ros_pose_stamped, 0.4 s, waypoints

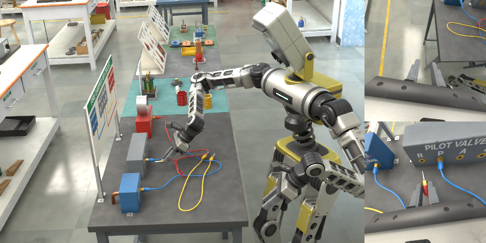R 519 -258 66, 64 -19 -74, -30 -96 -1, 14. L 408 313 166, 49 -41 -77, -65 -76 -1, 28. Base. Camera 1141 1267 1088, -38 -81 -46, -89 45 -6
right_pose: {position: {x: 0.5194, y: -0.2581, z: 0.0659}, orientation: {x: 0.922, y: -0.141, z: 0.357, w: 0.051}}
right_gripper: {position: 0.0143}
left_pose: {position: {x: 0.4082, y: 0.3129, z: 0.1656}, orientation: {x: 0.882, y: -0.326, z: 0.321, w: 0.115}}
left_gripper: {position: 0.0281}
base: {forward: 0.0000, left: 0.0000, turn_left: 0.000}

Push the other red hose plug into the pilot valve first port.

right_pose: {position: {x: 0.4898, y: -0.3384, z: 0.0606}, orientation: {x: 0.906, y: -0.226, z: 0.348, w: 0.086}}
right_gripper: {position: 0.0000}
left_pose: {position: {x: 0.4084, y: 0.3126, z: 0.1659}, orientation: {x: 0.882, y: -0.326, z: 0.321, w: 0.115}}
